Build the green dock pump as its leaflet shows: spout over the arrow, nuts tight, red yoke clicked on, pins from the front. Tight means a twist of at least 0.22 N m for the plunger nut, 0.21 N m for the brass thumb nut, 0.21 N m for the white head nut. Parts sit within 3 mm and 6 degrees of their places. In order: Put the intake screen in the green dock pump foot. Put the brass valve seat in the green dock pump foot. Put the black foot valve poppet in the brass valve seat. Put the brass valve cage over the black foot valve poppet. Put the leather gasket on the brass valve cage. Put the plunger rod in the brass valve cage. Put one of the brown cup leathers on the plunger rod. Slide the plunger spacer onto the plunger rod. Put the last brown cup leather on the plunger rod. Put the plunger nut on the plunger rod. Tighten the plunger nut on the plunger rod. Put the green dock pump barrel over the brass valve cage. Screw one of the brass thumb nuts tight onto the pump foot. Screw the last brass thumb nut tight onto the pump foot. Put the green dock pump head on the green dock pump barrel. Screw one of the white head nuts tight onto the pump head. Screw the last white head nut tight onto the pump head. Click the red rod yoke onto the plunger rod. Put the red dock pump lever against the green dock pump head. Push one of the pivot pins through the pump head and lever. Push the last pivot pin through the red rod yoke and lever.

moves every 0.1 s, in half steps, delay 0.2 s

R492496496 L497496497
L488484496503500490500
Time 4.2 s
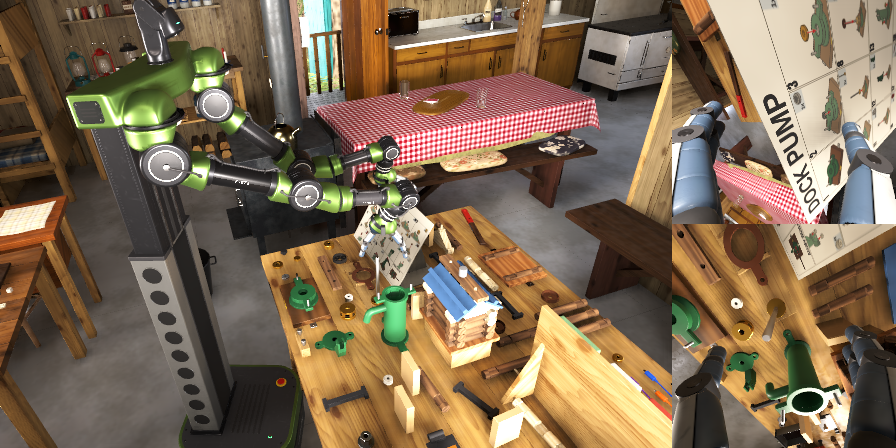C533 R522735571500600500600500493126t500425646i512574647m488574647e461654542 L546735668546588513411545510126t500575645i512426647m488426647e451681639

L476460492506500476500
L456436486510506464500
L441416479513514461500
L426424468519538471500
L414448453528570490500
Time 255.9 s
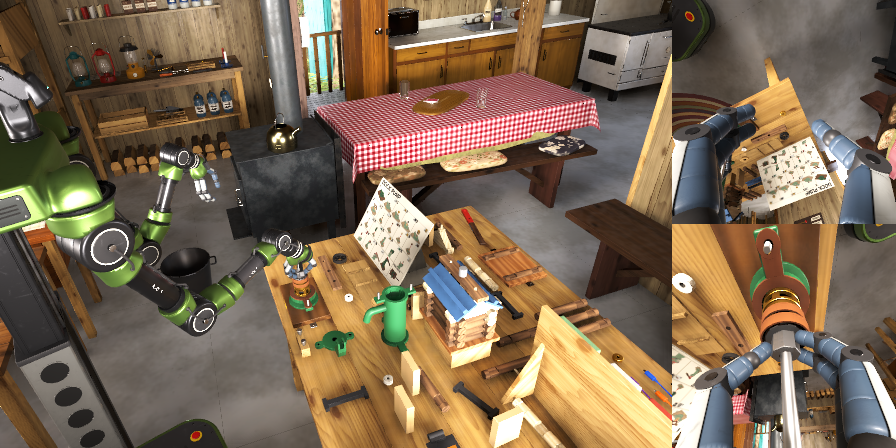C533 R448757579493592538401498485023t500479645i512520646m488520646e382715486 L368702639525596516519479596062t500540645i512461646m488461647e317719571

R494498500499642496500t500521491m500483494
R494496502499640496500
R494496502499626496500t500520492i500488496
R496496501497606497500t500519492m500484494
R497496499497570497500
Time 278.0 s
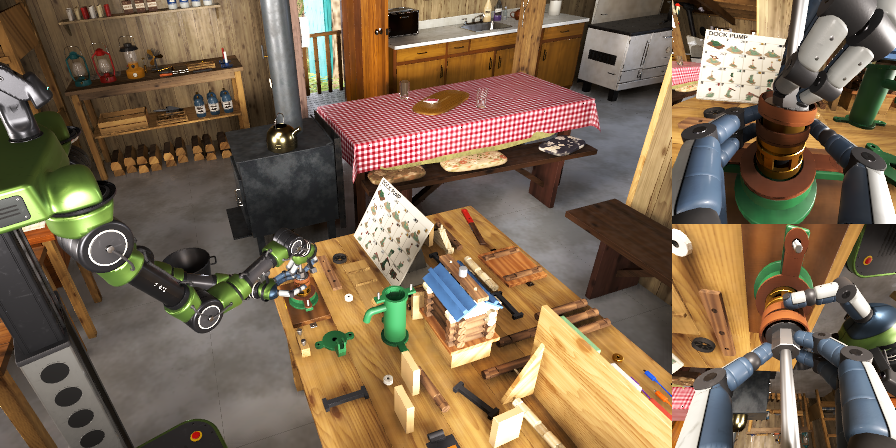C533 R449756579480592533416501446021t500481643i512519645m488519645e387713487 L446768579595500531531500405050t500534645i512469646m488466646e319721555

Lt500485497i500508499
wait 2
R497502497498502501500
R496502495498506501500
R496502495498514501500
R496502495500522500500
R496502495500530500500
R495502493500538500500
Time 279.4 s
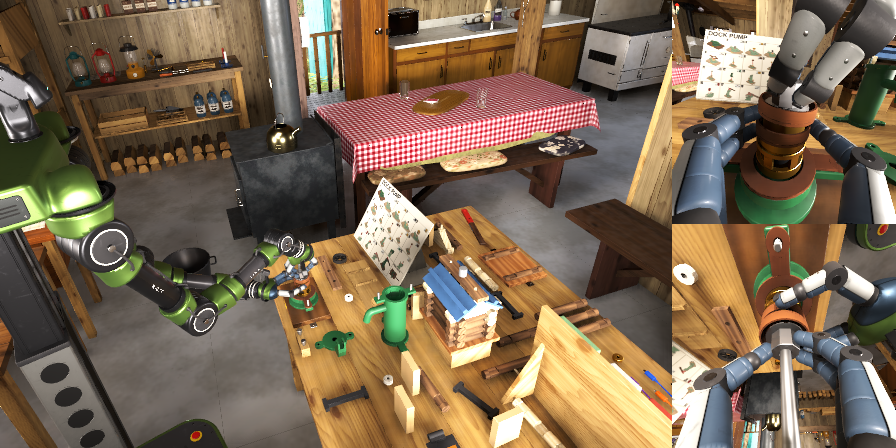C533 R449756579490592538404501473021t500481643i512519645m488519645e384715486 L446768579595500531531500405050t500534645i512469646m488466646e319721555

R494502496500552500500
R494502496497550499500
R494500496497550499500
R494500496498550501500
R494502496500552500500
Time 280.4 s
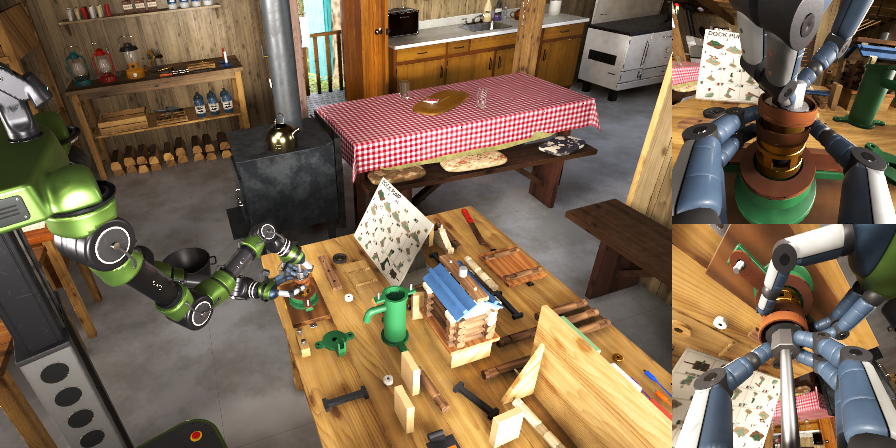C533 R448756579515592536408500538021t500481643i512519645m488519645e379714491 L446768579595500530530500405050t500534645i512469646m488466646e319721555

R494502496498552501500
R497500497498542501500
hold
hold
hold
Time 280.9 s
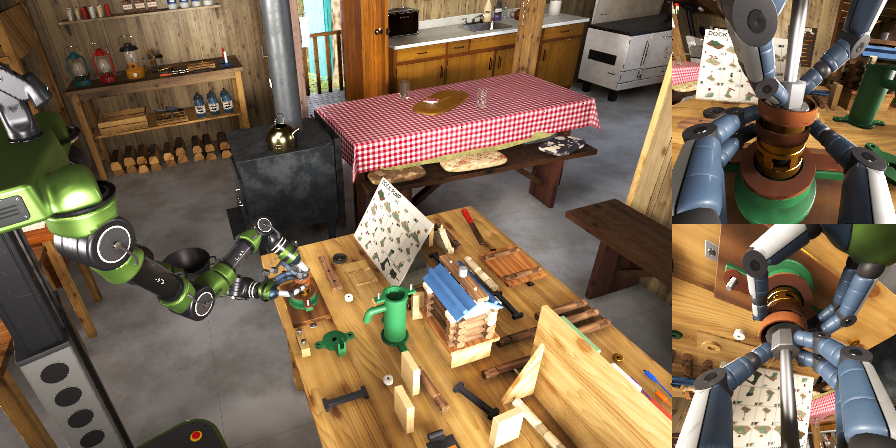C533 R448756579525592530424500565021t500481643i512519645m488519645e380712497 L446768579595500530530499405050t500534645i512469646m488466646e319721555

R496500495499504498500t500523490m500478491
hold
hold
hold
Rt500522490i500484494m500479491
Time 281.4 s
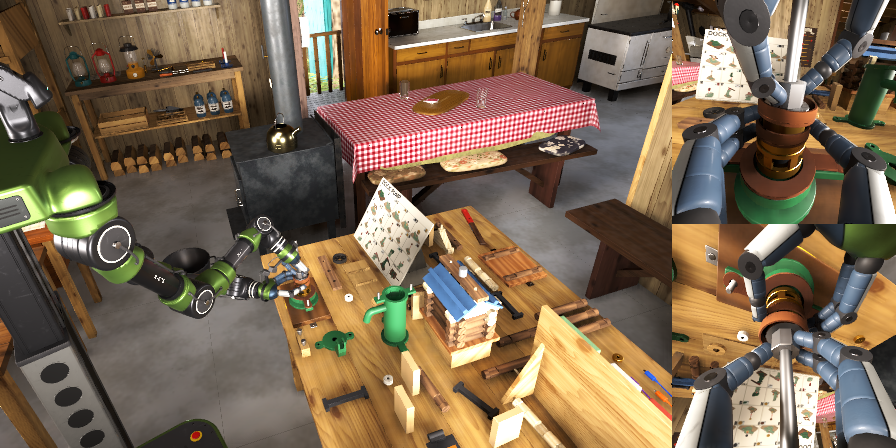C533 R448756579527592529426501567021t500481643i512519645m488519645e380711498 L446768579595500530530499405050t500534645i512469646m488466646e319721555

R498500494500500500500t500511496i500492498m500490497
R499498496500496500500t500499500i500500501m500500501
R499498496500490500500t500498500i500502500m500502500
R499498496498478501500t500498500i500503500m500502500
R500500496498448501500t500497500i500504499m500503499
R503500497500416500500i500503500
R505500496500392500500t500499500i500503500
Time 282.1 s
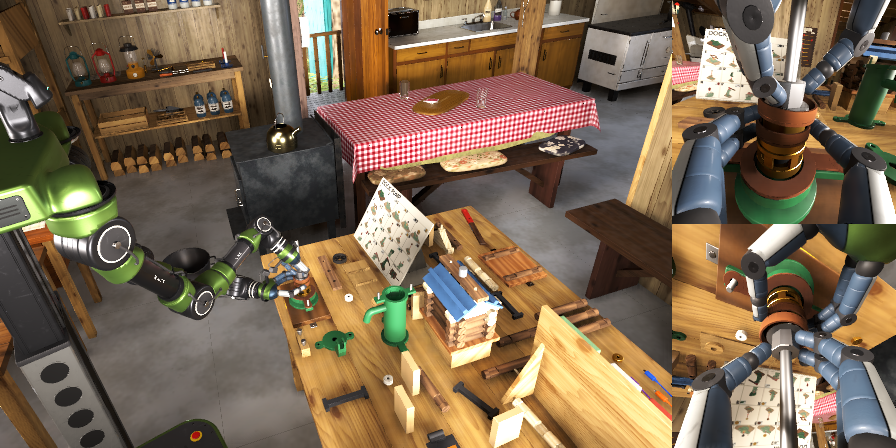C533 R448756579525592530423501564026t500478644i512521645m488522646e380711497 L446768579595500531531499405050t500534645i512469646m488466646e319721555

R507500495500380500500
R506498498502374499500
R506498500502376499500i500503501
R507500502504388499500
R507498502504406499500
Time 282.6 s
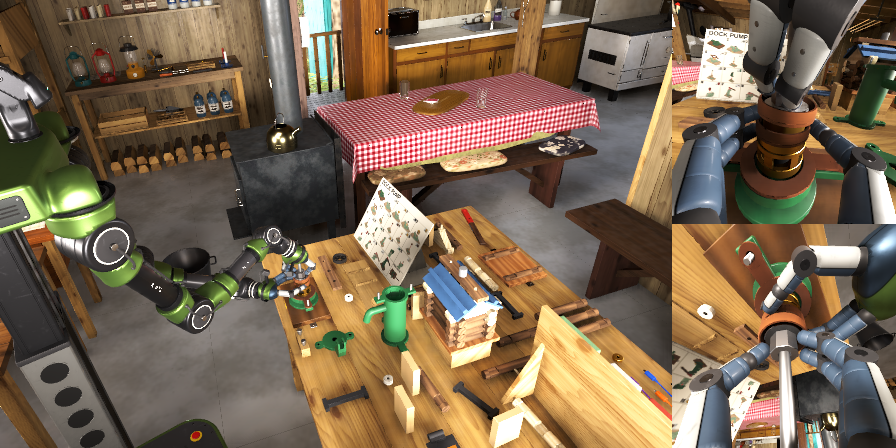C533 R448757579501593537400499503030t500476644i512523645m488524645e381715488 L446768579595500531531499405050t500534645i512469646m488466646e319721555

R504498500504436499500
hold
hold
hold
hold
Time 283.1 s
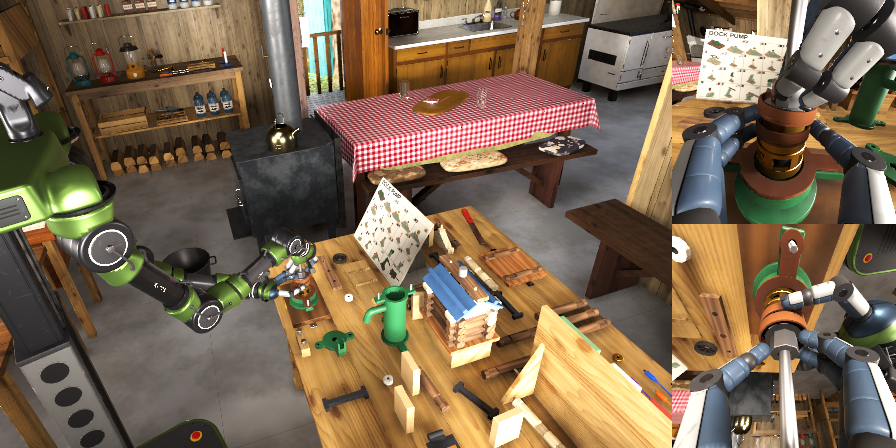C533 R449757579480592533414500448031t500476644i512524645m488524645e387713488 L446768579595500531531499405050t500534645i512469646m488466646e319721555

hold
Rt500501501i500499501m500498501
Ri500498501
Rt500502501i500497501m500497501
Rt500497501i500497501m500496501
Ri500496500m500496500
Ri500496500m500495500
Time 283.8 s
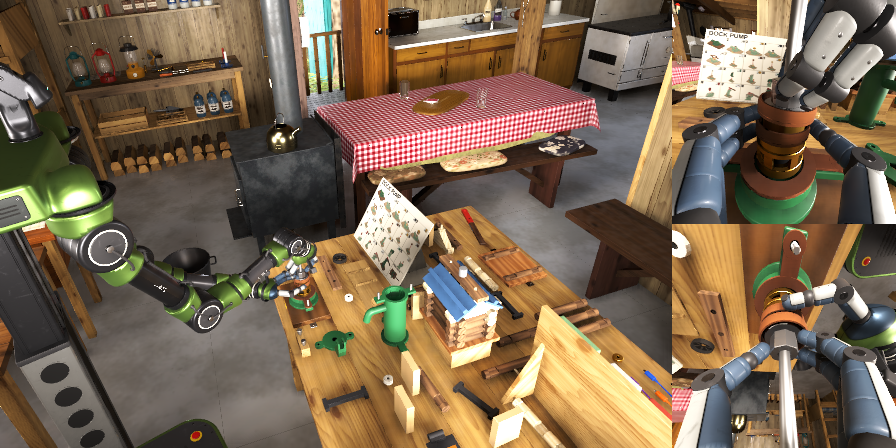C533 R449757579479592533416500446029t500476645i512522646m488523646e387713487 L446768579595500531531499405050t500534645i512469646m488466647e319721555

Rt500508498i500496499m500495498
Rt500516495i500491497m500491496
Rt500516495i500491497m500491497
Rt500515495i500489496m500489496
Rt500517494i500487495m500487495
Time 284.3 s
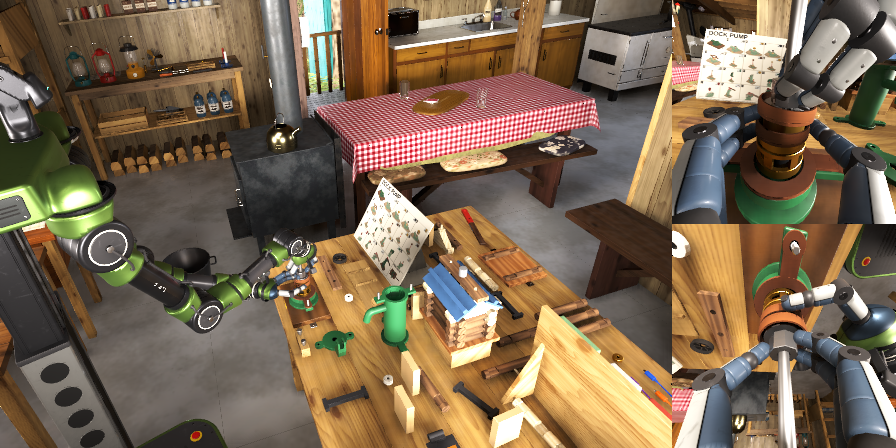C533 R449757579479592533416500446024t500477645i512518646m488518646e387713487 L446768579595500531531499405050t500534645i512469646m488466647e319721555

Rt500518493i500486495m500486495
Rt500519493i500485495m500485495
hold
Rt500518493
R497498499500504500500
R497498499500508500500
R497498497500518500500
R497498497500526500500
R497498497500534500500
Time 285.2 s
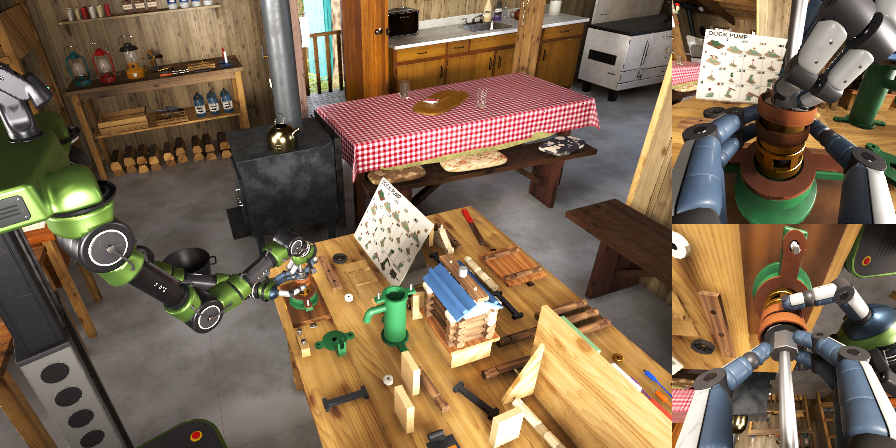C533 R449757579480592533415500448022t500479644i512518646m488518646e387713487 L446768579595500531531499405050t500534645i512469647m488466647e319721555

R497498497501542497500t500521492i500484494m500484494
R497498497501546497500t500523490i500482492m500482492
R497498497501548497500t500524489i500481492m500481492
R497498497500550500500
R497498497500550500500
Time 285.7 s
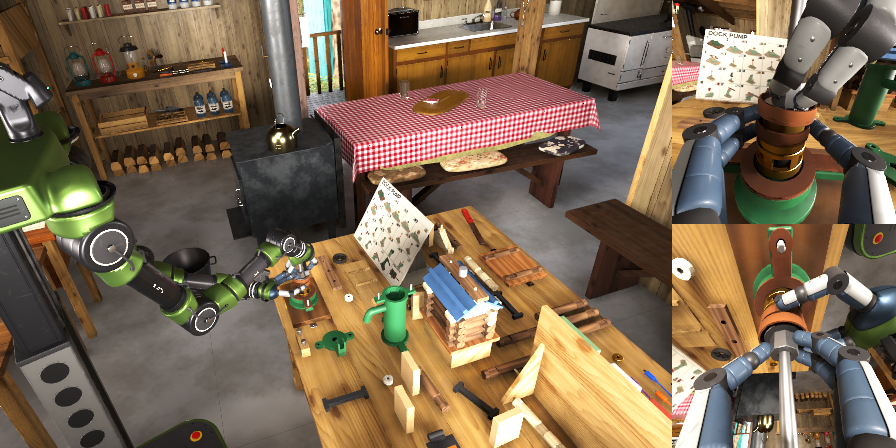C533 R449757579488592536405500467022t500479644i512518646m488518646e384715486 L446768579595500531531499405050t500534645i512469647m488466647e319721555

R497498497500550500500
R497498497499550498500
R497498497499550498500
R495498498499550498500
R495498498500550500500
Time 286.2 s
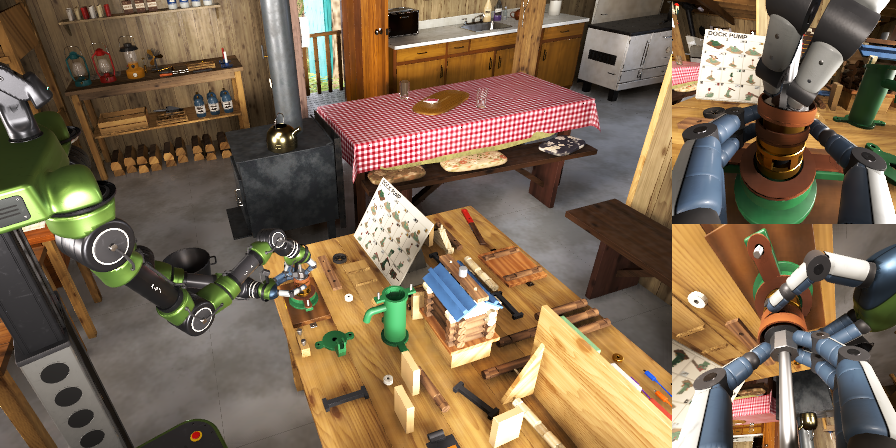C533 R448757579500592539400500500021t500479644i512518646m488518646e381716487 L446768579595500530530500405050t500534645i512469647m488466647e319721555

R497498497500548500500
R497498497499548498500
R497498497499548498500
R495498498499550498500t500524489i500480492m500480492
R497498497499550498500
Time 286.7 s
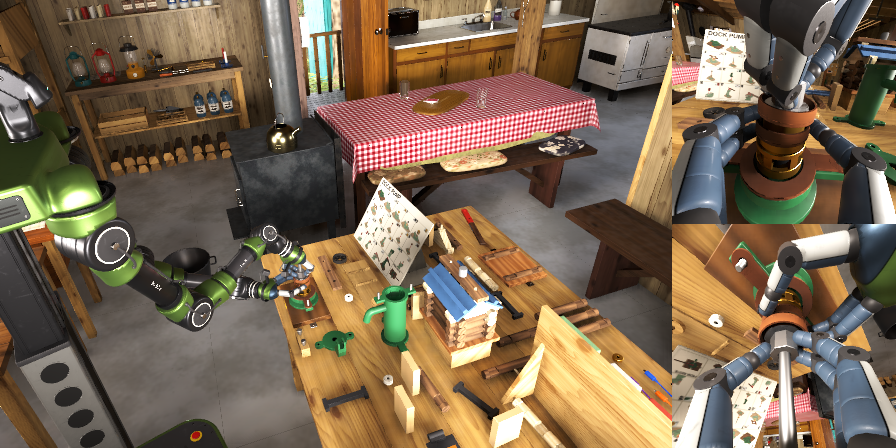C533 R448757579512592537405500532021t500479644i512518646m488518646e380715490 L446768579595500530530500405050t500534645i512469647m488466647e319721555

R497498497499550498500
R497498497499548498500
R497498497499536498500
hold
hold
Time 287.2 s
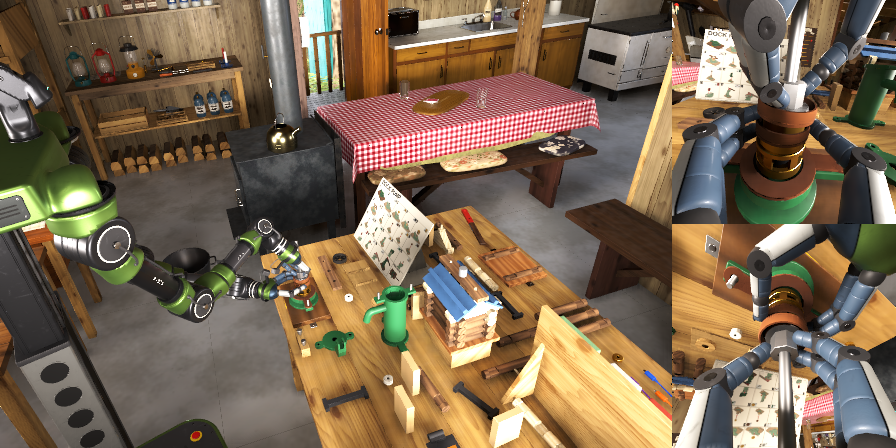C533 R448757579524592531421501561021t500479644i512518646m488518646e380712496 L446768579595500530530500405050t500534645i512469647m488466647e319721555

hold
R500498496500500500500
hold
hold
R499496496t500518493i500485494m500485494 Li500508498
